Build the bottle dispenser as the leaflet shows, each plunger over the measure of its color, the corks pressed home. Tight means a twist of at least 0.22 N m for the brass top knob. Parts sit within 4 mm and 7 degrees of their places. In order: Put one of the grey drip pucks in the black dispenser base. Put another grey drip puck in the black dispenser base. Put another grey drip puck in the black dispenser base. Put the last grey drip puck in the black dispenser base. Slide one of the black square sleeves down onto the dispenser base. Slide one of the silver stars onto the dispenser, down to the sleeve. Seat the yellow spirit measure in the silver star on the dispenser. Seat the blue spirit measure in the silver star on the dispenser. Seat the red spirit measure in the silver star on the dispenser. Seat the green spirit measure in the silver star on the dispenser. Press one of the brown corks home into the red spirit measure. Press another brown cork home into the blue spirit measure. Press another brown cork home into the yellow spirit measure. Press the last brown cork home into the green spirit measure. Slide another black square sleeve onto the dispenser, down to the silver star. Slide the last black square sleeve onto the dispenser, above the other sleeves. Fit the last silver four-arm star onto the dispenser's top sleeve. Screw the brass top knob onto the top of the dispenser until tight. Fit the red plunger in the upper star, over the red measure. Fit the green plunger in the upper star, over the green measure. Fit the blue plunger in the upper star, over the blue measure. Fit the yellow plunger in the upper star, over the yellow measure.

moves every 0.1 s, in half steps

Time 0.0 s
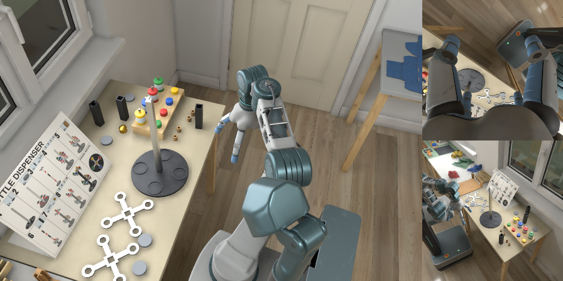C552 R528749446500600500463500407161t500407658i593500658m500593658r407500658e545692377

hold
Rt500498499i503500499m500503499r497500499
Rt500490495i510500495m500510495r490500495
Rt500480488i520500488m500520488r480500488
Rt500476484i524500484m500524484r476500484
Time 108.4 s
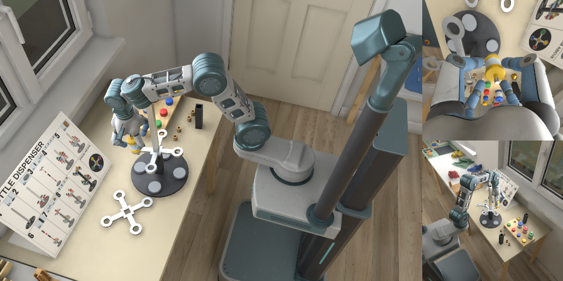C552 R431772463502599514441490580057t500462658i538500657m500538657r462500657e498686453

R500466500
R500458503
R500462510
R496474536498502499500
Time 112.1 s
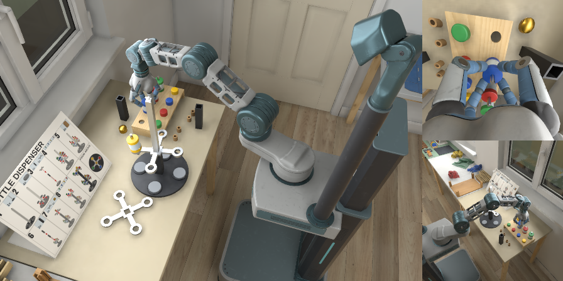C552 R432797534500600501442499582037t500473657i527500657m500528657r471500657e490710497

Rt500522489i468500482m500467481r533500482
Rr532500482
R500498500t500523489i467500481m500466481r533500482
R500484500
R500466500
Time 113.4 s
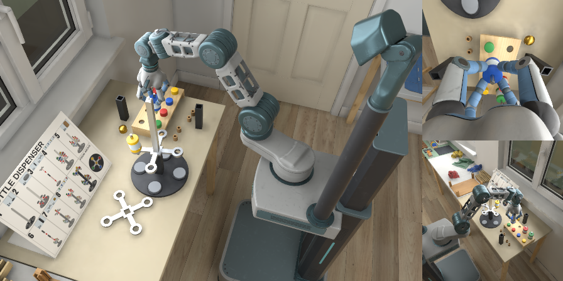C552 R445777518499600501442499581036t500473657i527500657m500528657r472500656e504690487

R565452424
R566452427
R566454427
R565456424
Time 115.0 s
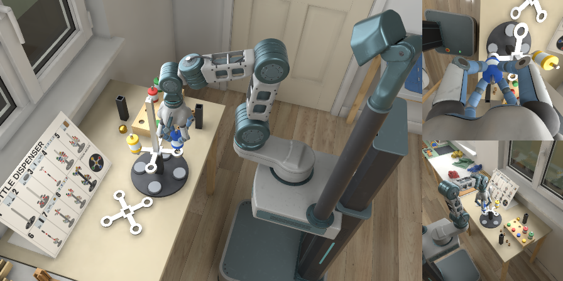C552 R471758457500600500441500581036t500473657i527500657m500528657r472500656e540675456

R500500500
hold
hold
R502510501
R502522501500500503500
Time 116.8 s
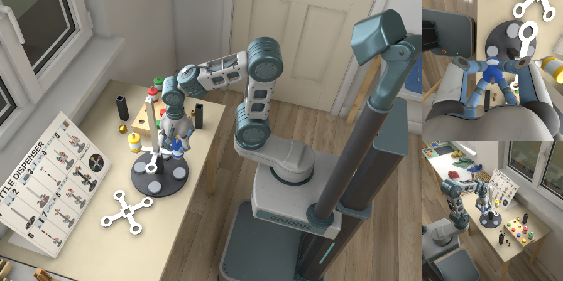C552 R471772457499600500441499581040t500471657i528500657m500530657r470500657e536675457

Rt500495500i505500500m500505500r495500500
Rt500491500i509500500m500508500r491500500
Rt500492500i509500500m500508500
Ri506500500m500505500r496500500
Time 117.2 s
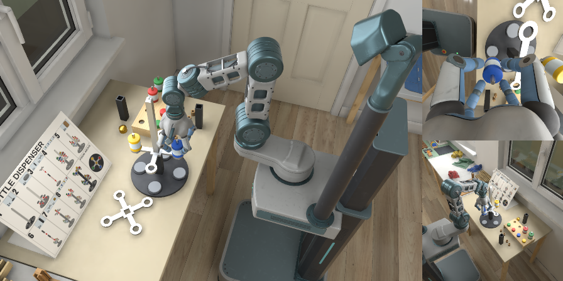C552 R471772457499600500441499581056t500463657i537500657m500537657r462500657e536675457

hold
hold
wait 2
R500482500
R500464500
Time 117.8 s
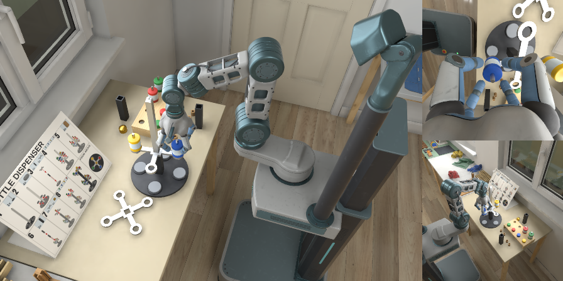C552 R471769457499600500441499581058t500462657i538500657m500538657r462500657e537675457

R503454505
R510450516
R521444538501500498500
R527440561
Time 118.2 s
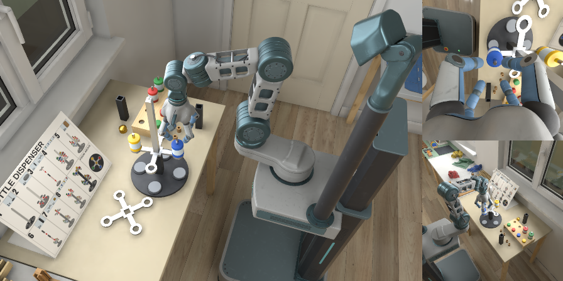C552 R474758462499600501441499581058t500462657i538500657m500538657r462500657e543675458

R522448583
R511460597500502500500
R491480602498506499500
R476496602500510497500
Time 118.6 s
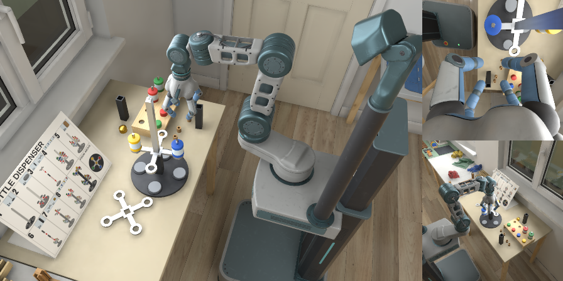C552 R474751483499600500444500583058t500462657i538500657m500538657r462500657e545675462

R461512600501512498500
R455520595503512500500
R452528593502514501500
R450536591502514501500
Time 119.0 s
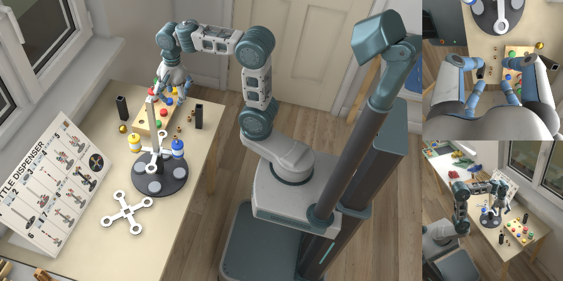C552 R465755503500600500452500588058t500462657i538500657m500538657r462500657e531676471

R449542587502514501500
R448544584502514501500
R448546584502512501500
R447550583502508501500
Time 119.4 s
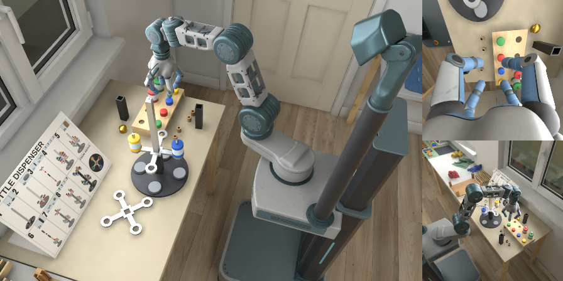C552 R455765522501600499460501592058t500462657i538500657m500538657r462500657e516682483

R448554582
R449554580
R451554579
R450556576
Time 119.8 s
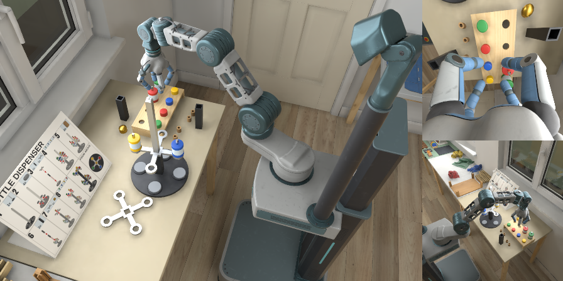C552 R446775537501600499460501592058t500462657i538500657m500538657r462500657e503696496

R454552568
R461546556
R472534540
R480524525
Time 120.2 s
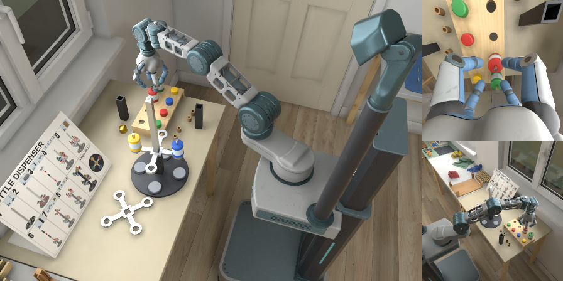C552 R438785550501600499460501592058t500462657i538500657m500538657r462500657e494713505

R488512511
hold
hold
hold
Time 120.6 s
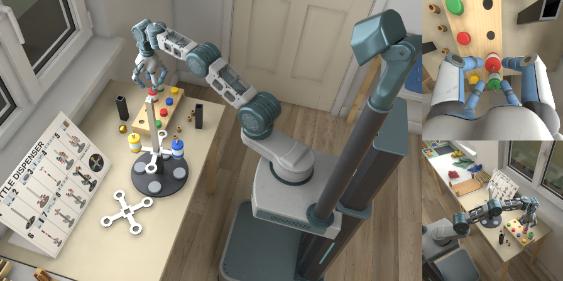C552 R437786551500600500460500592058t500462657i538500657m500538657r462500657e493717506

hold
hold
R500514500
R500530500
R500538500
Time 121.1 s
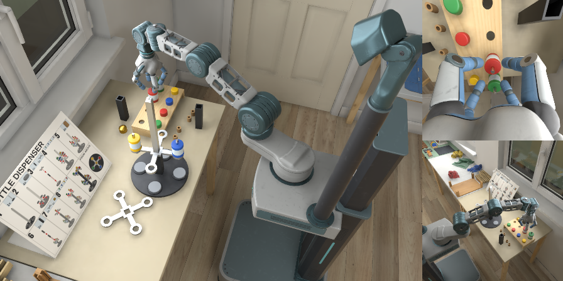C552 R437789550500600500460500592058t500462657i538500657m500538657r462500657e493717506

R497538500t500505500i495500500m500495500r505500500
R498536499500502500500t500511500i489500500m500489500r511500500
R500532500t500511500i489500500m500489500
R500518500t500503499i495500499m500495499r505500499
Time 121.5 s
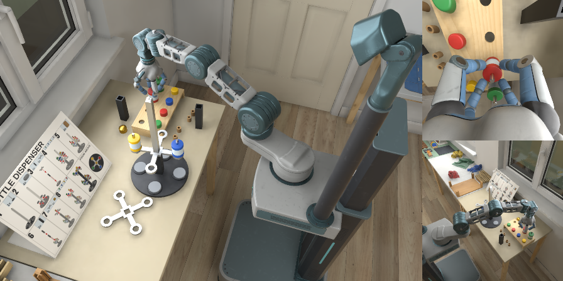C552 R437797550500600500461500592041t500470657i530500657m500530657r470500657e492720506

R500506500t500509495i484500493m500484493r516500493
Rt500518491i471500485m500471485r528500485
R500502500t500524488i464500479m500464479r535500479
Rt500522489
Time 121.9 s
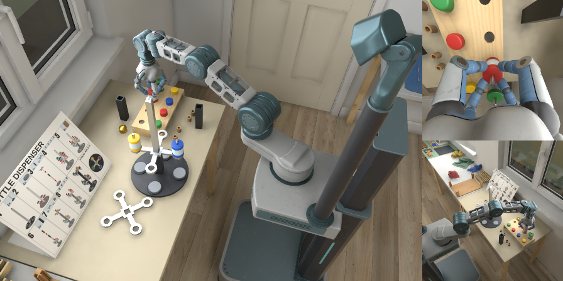C552 R437797550500600500461500592036t500473655i527500656m500528656r472500656e492720506

Rr534500480
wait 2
R500482500
R500464500
R500452500
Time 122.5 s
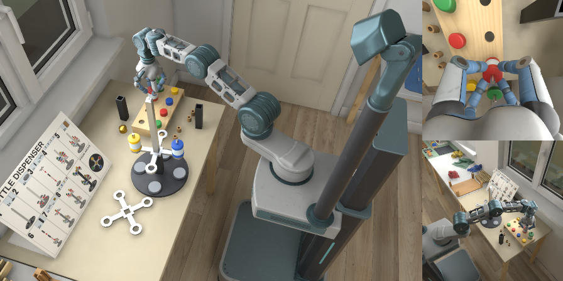C552 R437794551500600500461500592036t500473655i527500656m500528656r473500656e492719506

R500448497
R502450481500508500500
R505452463500518500500
R508448447500528500500
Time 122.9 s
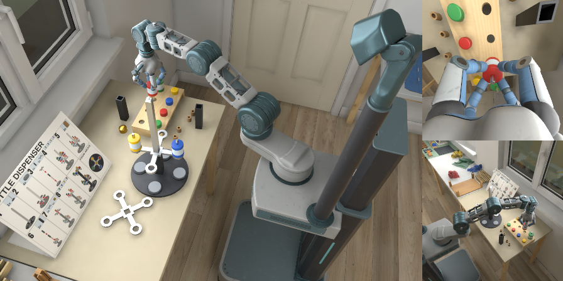C552 R437784547500600500467500594036t500473655i527500656m500528656r473500656e494711503

R510444438500534500500
R511448436500538500500
R511452436498538499500
R511460439498538499500e522456464
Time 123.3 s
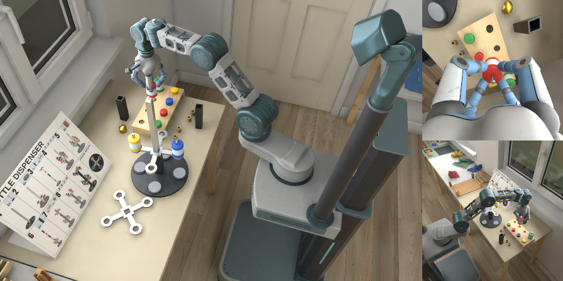C552 R439773533500600500493500600036t500473655i527500656m500528656r473500656e498697493

R514464442498538499500
R516470440498538499500
R515476437498536499500
R515482437500536500500
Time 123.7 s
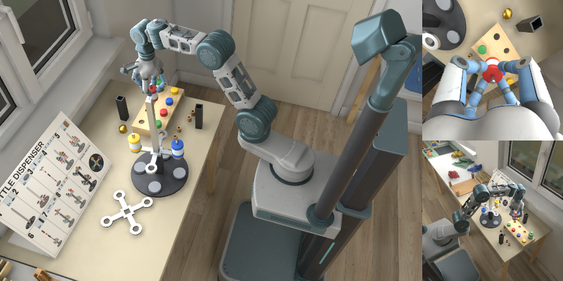C552 R442766520500600500521500598036t500473655i527500656m500528656r473500656e503689484

R518484440500538500500
R520484438498538499500
R518486434498538499500
R519486433498538499500
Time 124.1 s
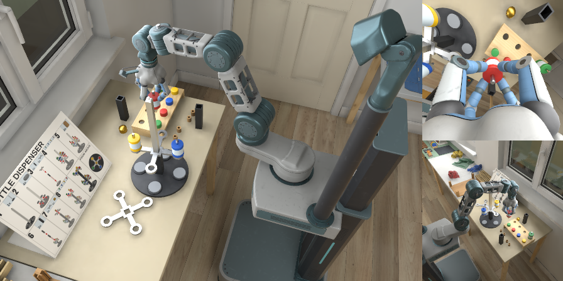C552 R446763507500600500548500588036t500473655i527500656m500528656r473500656e509683475

R521484431500538500500
R520484428500536500500
R520484426498536499500
R520486428498534499500
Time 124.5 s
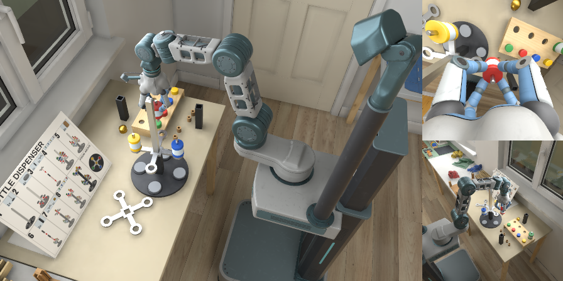C552 R450760492499600500570500572036t500473655i527500656m500528656r473500656e515678464

R521488434498528499500
R515492447498520499500t500520490m500465479
R509496464500512500500
R504500483
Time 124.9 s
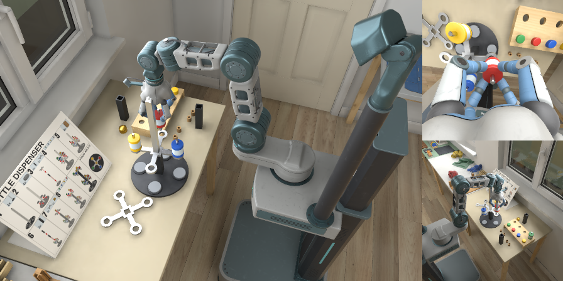C552 R453758481499600500581500559036t500473655i527500656m500528656r473500656e520676457

R502498494
R500500500500500497500
R500500500
hold
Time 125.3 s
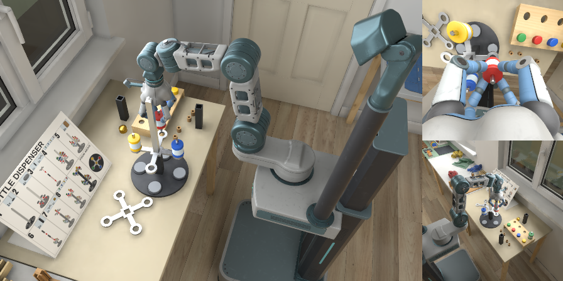C552 R453759480500600500581500559036t500473655i527500656m500528656r473500656e520676457

hold
R502510501
R502520501
R502528501
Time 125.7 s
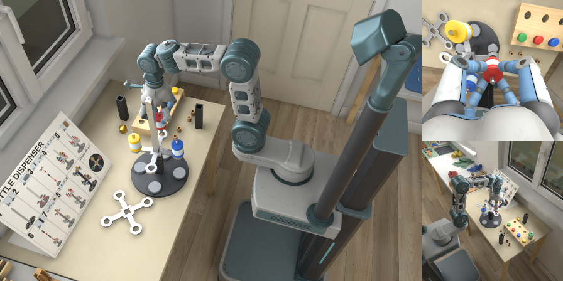C552 R454761480500600500581500559036t500473655i527500656m500528656r473500656e519676457

R500532500
R500536500
R500536500
R500532500
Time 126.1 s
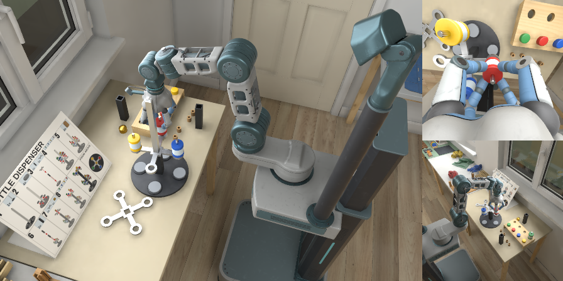C552 R454767480501600500581500559036t500473655i527500656m500528656r473500656e517677458

R500526500t500520491i465499479r534499480
R501516498
hold
hold
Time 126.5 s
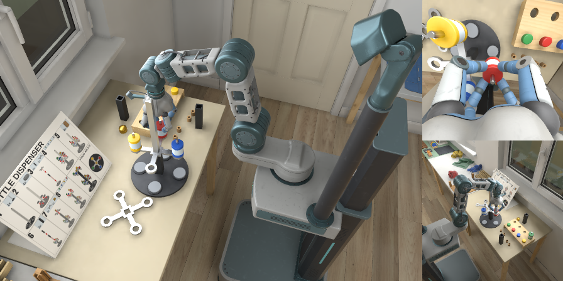C552 R454772480500600500581500559036t500473655i527500656m500528656r473500656e516677458

hold
hold
Rt500510496i481499491m500481491r518499492
Rt500499500i500500499m500499500r500500501
Rt500498500i502500500m500502500r498500500
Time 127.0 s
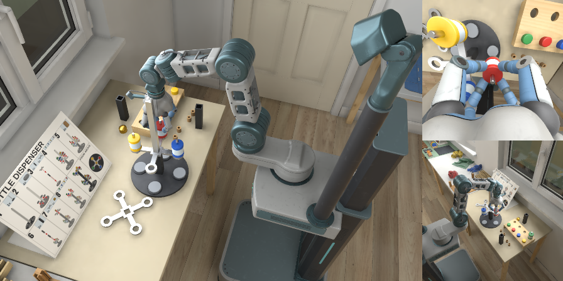C552 R454772480500600500581500559038t500472656i528500656m500528656r472500656e516677458

Rt500496500i504500500m500504500r496500500
Rt500494501i507500501m500507500r494500500
Rt500492501i508500500m500508500r492500500
Rt500494501i506500501m500506501r494500501
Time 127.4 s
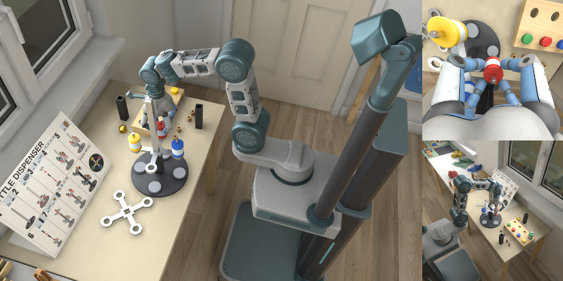C552 R454772480500600500581500559053t500464657i536500657m500536657r465500656e516677458

Rt500497501
hold
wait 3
R499482502
R500466503
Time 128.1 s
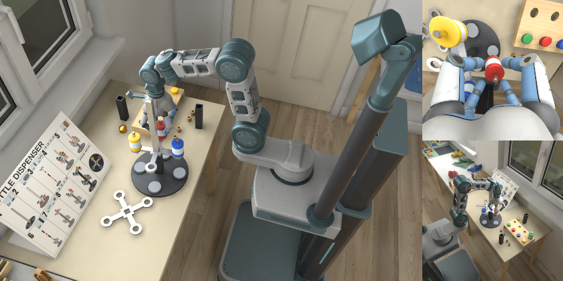C552 R454771480500600500581500559057t500462657i538500657m500538657r463500657e516677458

R501464508
R503470521502500501500
R505478548
R507484576500500503500
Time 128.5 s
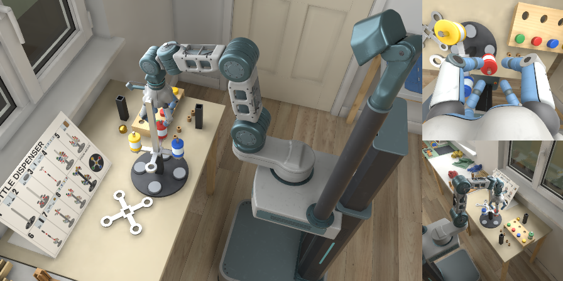C552 R454764485499600501581500559057t500462657i538500657m500538657r463500657e519677459

R506490596501498506500
R503496606499498507500
R498502610501498508500
R490508609501498508500
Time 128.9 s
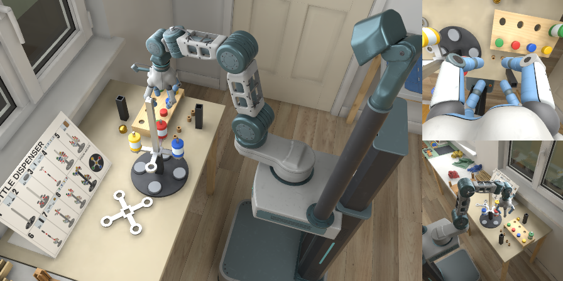C552 R455763504496600501580503560057t500463657i538500657m500538657r463500657e517678470

R482516607501498508500
R474524603501498508500
R470532599502498510500
R468536598502498510500
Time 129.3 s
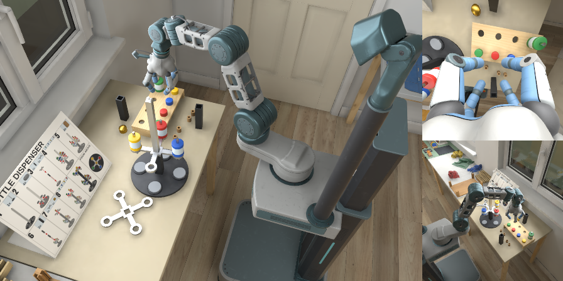C552 R450768529490599501578508562057t500463657i538500657m500538657r463500657e511684485

R469538597502500510500
R474542598502500510500
R479544597502498510500
R483544595502498510500
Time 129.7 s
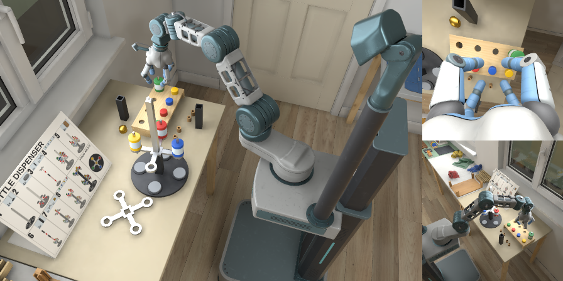C552 R444776550484599502577512562057t500463657i538500657m500538657r463500657e506696501

R488540586501498508500
R491534573
R492526553502500504500t500499500
R493518533502500504500
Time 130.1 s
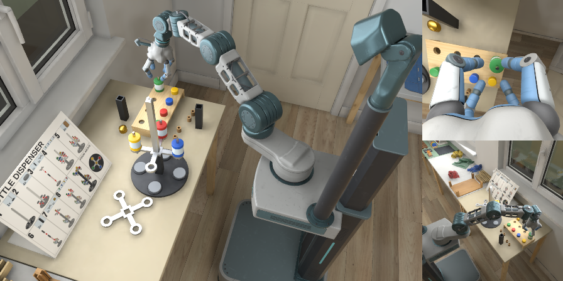C552 R443784565481598502576514563057t500462657i538500657m500538657r463500657e505710514

R497510516
hold
hold
hold
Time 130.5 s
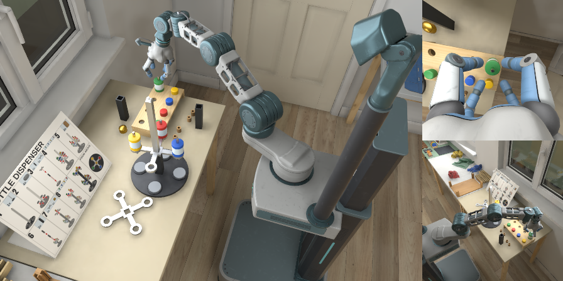C552 R442785567480598502576515563058t500462657i538500657m500538657r463500657e505713516

hold
R500510500
R498524499
R498532499
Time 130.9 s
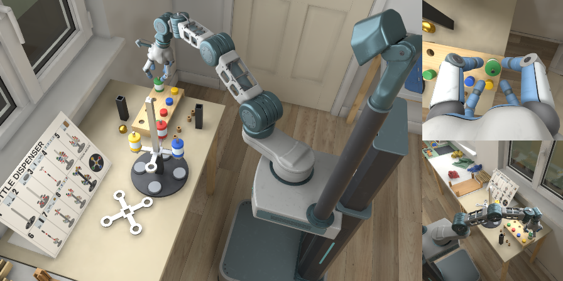C552 R442787567479598502576515563058t500462657i538500657m500538657r463500657e505713515

R500532500
R500534500
R498534499t500506500i494500500m500494500r505500500
R498532499t500504500i497500500m500497500r502500500
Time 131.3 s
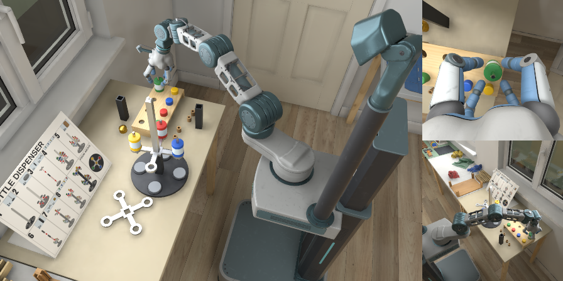C552 R442794567479598502576515563057t500462657i538500657m500538657r463500657e504715516

R500526500t500507498i489500497m500489497r511500497
R500514500502500501500t500504500i496500500m500496500r504500500
Rt500504500i496500500m500496500
R498500499i503500501m500503501r497500501
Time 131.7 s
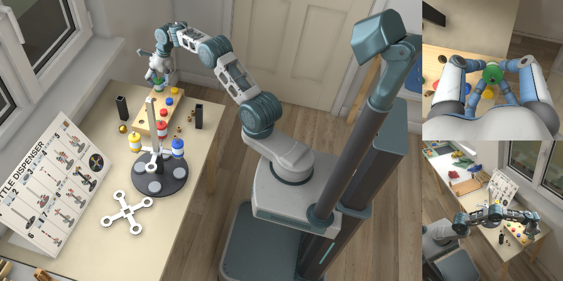C552 R442798567479598503576515563043t500469657i531500657m500531657r469500657e503715515

Rt500504501r497500501
Rt500504499i493500498m500493498r507500498
Rt500514494i477500491m500476491r523500491
Rt500522488i464500481m500463481r536500481
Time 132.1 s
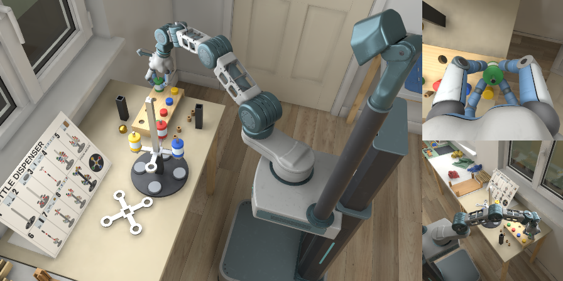C552 R442798567479598503576515563039t500472657i529500656m500530657r471500656e503716515

Rt500523487i464500479m500462478r536500479
hold
R500490500
R500474500t500521489
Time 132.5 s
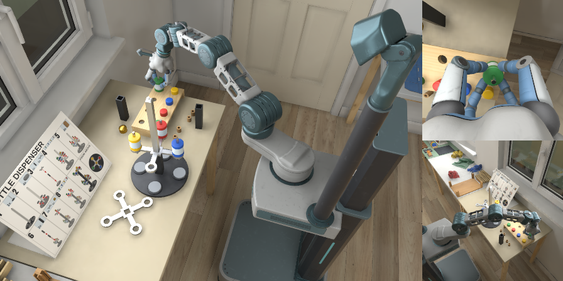C552 R442798567479598503576515563037t500474656i528500656m500530657r472500656e503715515

R500458500
R501450498
R505452491
R510458475
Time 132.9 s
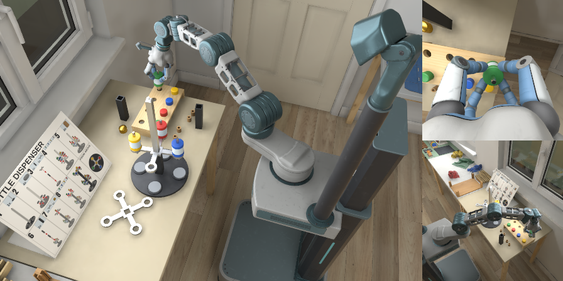C552 R442788567479598503576515563037t500474656i528500656m500530657r472500656e505711514

R521458453
R530450432
R538444420
R539444415e540424432
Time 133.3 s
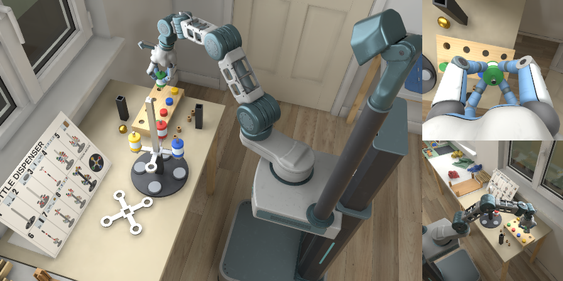C552 R448778554478598503576515563037t500474656i528500656m500530657r472500656e510695502

R537446414
R540448414
R537448411
R538450410t500520490m500462477
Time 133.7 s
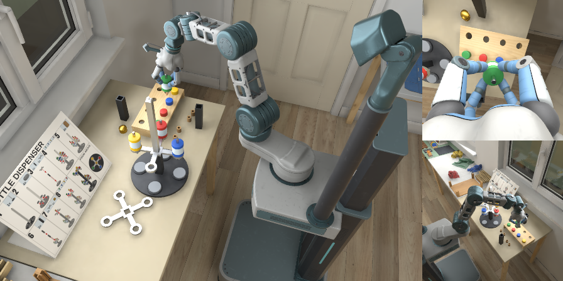C552 R456767535478598503576515563037t500474656i528500656m500530657r472500656e520682486

R538452410
R537454408
R535456407
R535458407497502497500
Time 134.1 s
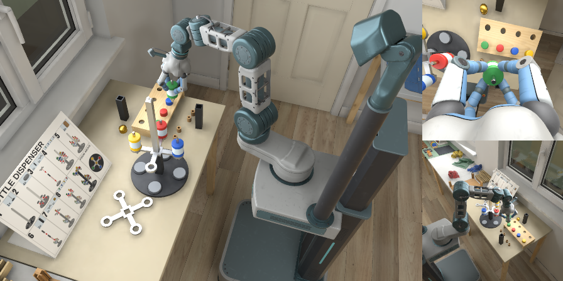C552 R464758516478598503576515563037t500474656i528500656m500530657r472500656e531676469

R537460406497504497500
R535464404498504496500
R532468402498504496500
R532470399498504496500
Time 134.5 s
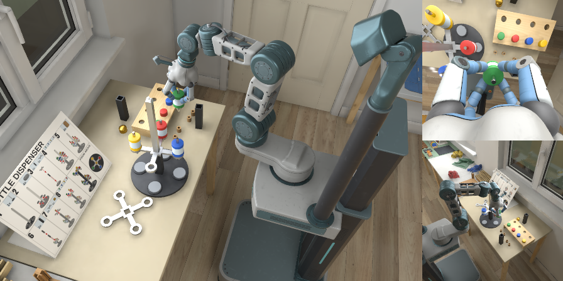C552 R471750495479598503578514561037t500474656i528500656m500530657r472500656e543676453

R532474399498504496500
R530478398e557518453
R526482397498502499500
R524484395
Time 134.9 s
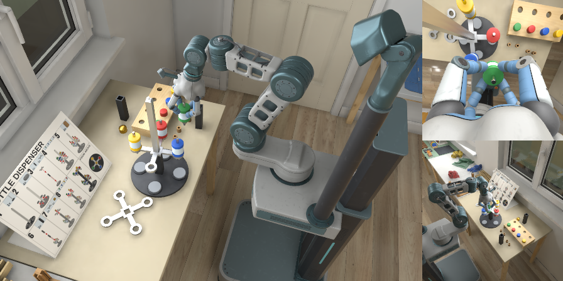C552 R477745474480598504579514559037t500474656i528500656m500530657r472500656e556680441

R518490393
R512496391
R500502393
R486510398
